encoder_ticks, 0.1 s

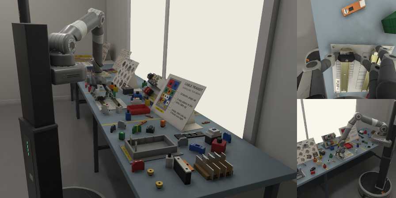R joints -28 62 16 92 -45 34 80, 515 361 33, 6 -2 -100, 93 -36 6, 43, tips 0 -35 175, 30 94 176, 0 31 177, -30 95 177. Torso joints 921. Base. Camera -520 -1282 608, 66 69 -29, 73 -68 3
1730,2757,2229,3094,1536,2439,2954,43,0,-35,175,30,94,176,0,31,177,-30,95,177,921,0,0,2048

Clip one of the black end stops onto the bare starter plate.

1730,2758,2229,3093,1537,2438,2954,43,0,-37,175,30,95,177,0,33,177,-30,95,177,922,0,0,2048
